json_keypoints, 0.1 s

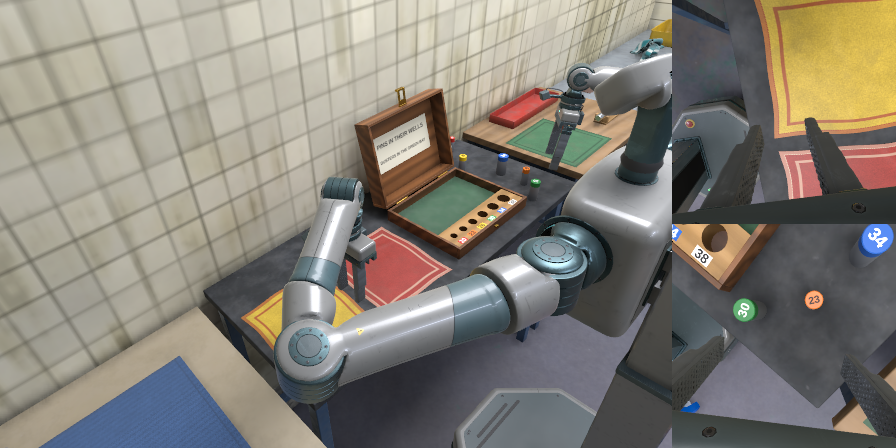R 415 -501 122, 3 19 -98, 52 -84 -15, 128. L 430 377 162, 0 -1 -100, 100 0 0, 46. Base. Camera -148 863 933, 62 -49 -61, -67 -74 -8
{"right": {"points": [411.7, -523.6, 240.1, 376.9, -438.2, 133.5, 453.4, -562.9, 111.3]}, "left": {"points": [430.7, 378.0, 281.9, 463.1, 377.4, 161.7, 397.2, 377.4, 162.0]}, "base": [0.0, 0.0, 0.000]}

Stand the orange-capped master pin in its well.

{"right": {"points": [429.8, -512.2, 232.8, 386.5, -434.4, 123.4, 477.8, -549.5, 105.6]}, "left": {"points": [430.6, 378.1, 281.9, 463.1, 377.4, 161.7, 397.2, 377.5, 162.0]}, "base": [0.0, -0.1, 0.000]}
